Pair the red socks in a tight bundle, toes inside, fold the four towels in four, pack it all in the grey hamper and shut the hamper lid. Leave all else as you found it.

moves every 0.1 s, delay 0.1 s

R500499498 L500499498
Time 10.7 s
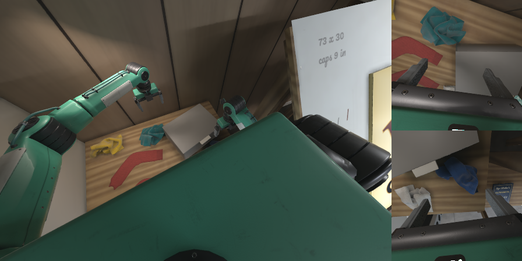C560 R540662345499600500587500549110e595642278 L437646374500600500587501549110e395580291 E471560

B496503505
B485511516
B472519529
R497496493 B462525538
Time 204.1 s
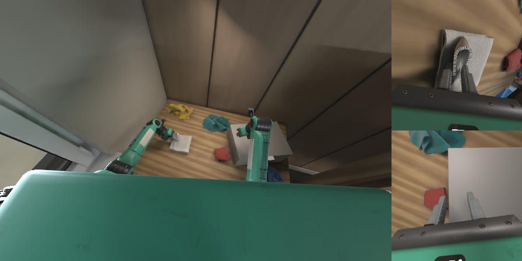C558 R568669354494594534597497525040e559652249 L463719364559580489579440485017e416641285 E503558

L480498503501500509500
L479497503502500509506
L484495502502500510500
L490493502502500512513
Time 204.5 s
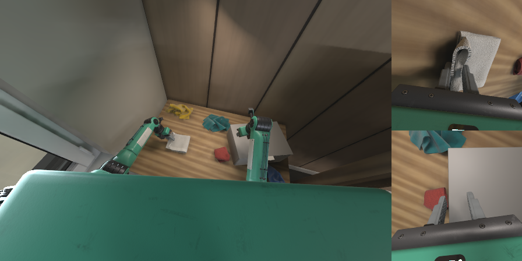C558 R568669354494594534597497525040e559652249 L455719366548587491586451484023e412640284 E503558

L496487502503500514500
L499480503503500515513
L500472504503500516500
L501469505503500515500
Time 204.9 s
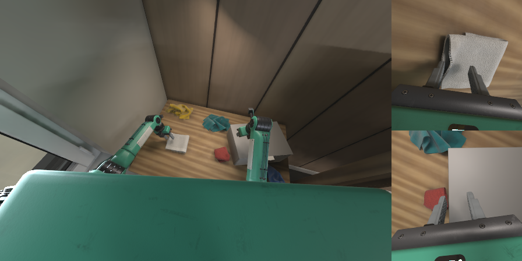C558 R568669354495594534597497525040e559652249 L452714367531595494593468483049e409639284 E503558

L501479503502500509500
L501492500
hold
L500499499500500500500
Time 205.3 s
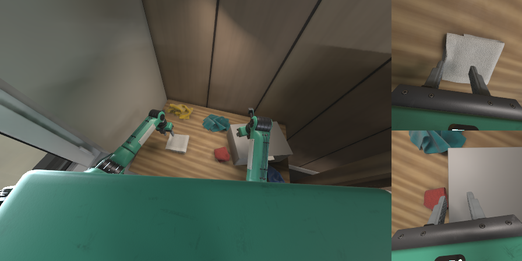C558 R568669354494594534597497525040e559652249 L452705369517598497597482482049e408638285 E503558

L500501499500500500497
L497510497500500501500e499499502
L494520494
L492525493500500501500
L494523494500500501497
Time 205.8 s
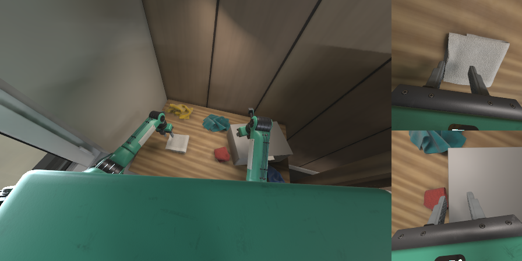C558 R568669354494594534597497525040e559652249 L450710368516599497597483482046e408638285 E503558

L497519496
L499516498
L499514499
L499512499
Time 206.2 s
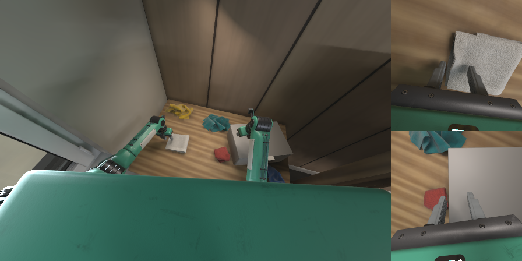C558 R568669354495594534597497525040e559652249 L449719367516599496597484482043e410639284 E503558

L500510498
L501507499
L500504499
hold
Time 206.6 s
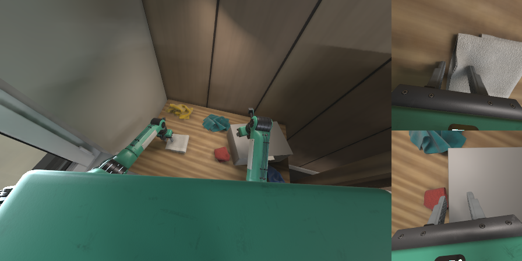C558 R568669354495594534597497525040e559652249 L449723366516599497597484482043e411639285 E503558

hold
hold
L501501499
L502502499501500500493
hold
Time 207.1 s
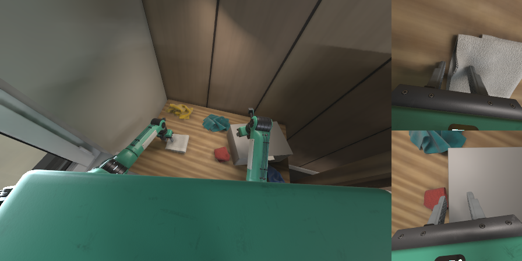C558 R568669354494594534597497525040e559652249 L449724366516599497597484482043e411639285 E503558

L503501498500500501490
L503501498
L503501498500500500490
L503501498500500500490
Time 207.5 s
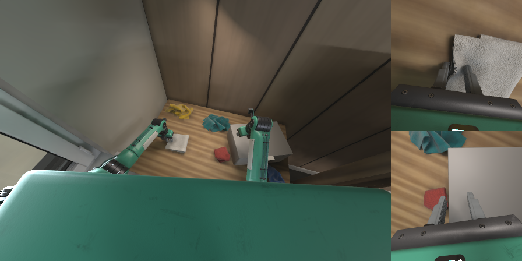C558 R568669354494594534597497525040e559652249 L450724366516599497597484482021e412639285 E503558

L503502498500500501491
L504502498
L504502498500500500494
L504502497500500500494
